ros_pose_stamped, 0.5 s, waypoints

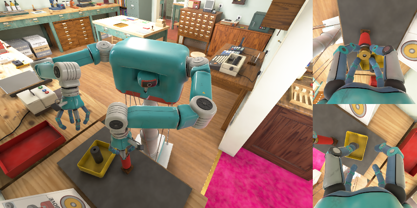R 488 -160 1120, 38 10 -92, -45 -85 -28, 62, tips 0 -38 123, 37 0 123, 0 38 124, -38 0 123. L 494 57 1043, -1 -2 -100, 85 52 -2, 35, tips 0 24 124, 24 0 124, 0 -24 124, -24 0 123. Base. Camera 763 259 1595, -72 -20 -67, -31 95 5
right_pose: {position: {x: 0.4882, y: -0.1597, z: 1.1200}, orientation: {x: -0.946, y: 0.258, z: -0.171, w: 0.102}}
right_gripper: {position: 0.0617}
right_thumb: {thumb_x: 0.0000, thumb_y: -0.0375, thumb_z: 0.1233}
right_index: {index_x: 0.0375, index_y: 0.0000, index_z: 0.1230}
right_middle: {middle_x: 0.0000, middle_y: 0.0375, middle_z: 0.1237}
right_ring: {ring_x: -0.0377, ring_y: 0.0000, ring_z: 0.1233}
left_pose: {position: {x: 0.4935, y: 0.0566, z: 1.0429}, orientation: {x: -0.488, y: -0.873, z: 0.011, w: 0.002}}
left_gripper: {position: 0.0350}
left_thumb: {thumb_x: 0.0000, thumb_y: 0.0243, thumb_z: 0.1237}
left_index: {index_x: 0.0242, index_y: 0.0000, index_z: 0.1236}
left_middle: {middle_x: 0.0000, middle_y: -0.0241, middle_z: 0.1237}
left_ring: {ring_x: -0.0241, ring_y: 0.0000, ring_z: 0.1232}
base: {forward: 0.0000, left: 0.0000, turn_left: 0.000}

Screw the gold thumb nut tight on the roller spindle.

right_pose: {position: {x: 0.4883, y: -0.1596, z: 1.1199}, orientation: {x: -0.946, y: 0.258, z: -0.171, w: 0.102}}
right_gripper: {position: 0.0621}
right_thumb: {thumb_x: 0.0000, thumb_y: -0.0373, thumb_z: 0.1233}
right_index: {index_x: 0.0378, index_y: 0.0000, index_z: 0.1237}
right_middle: {middle_x: 0.0000, middle_y: 0.0376, middle_z: 0.1236}
right_ring: {ring_x: -0.0382, ring_y: 0.0000, ring_z: 0.1231}
left_pose: {position: {x: 0.4941, y: 0.0566, z: 1.0425}, orientation: {x: 0.023, y: -1.000, z: 0.009, w: 0.009}}
left_thumb: {thumb_x: 0.0000, thumb_y: 0.0239, thumb_z: 0.1237}
left_index: {index_x: 0.0239, index_y: 0.0000, index_z: 0.1236}
left_middle: {middle_x: 0.0000, middle_y: -0.0239, middle_z: 0.1237}
left_ring: {ring_x: -0.0244, ring_y: 0.0000, ring_z: 0.1232}
